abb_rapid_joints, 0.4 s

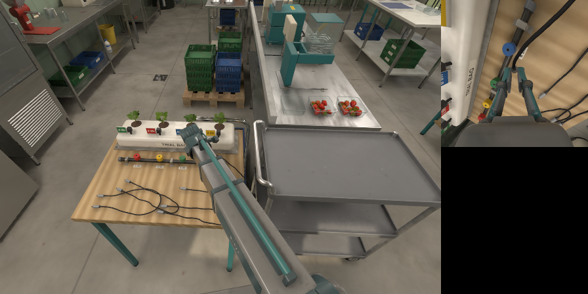R joints -16 85 97 71 -11 -69 94, 720 153 107, 31 -10 -95, -93 -26 -27, 11. Torso joints 691. Base. Camera 35 158 882, 69 -11 -72, -15 -99 0
MoveAbsJ [-16.3,84.7,96.6,71.2,-11.3,-69.3,94.4], vmax, fine, tool0;
g_MoveTo 11.4;
Set_torso [690.6];
Set_base [0.0,0.0,0.0];

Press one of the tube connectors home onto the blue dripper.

MoveAbsJ [-20.3,83.2,107.2,82.3,-31.6,-70.8,83.1], vmax, fine, tool0;
g_MoveTo 0.0;
Set_base [0.1,0.2,0.0];
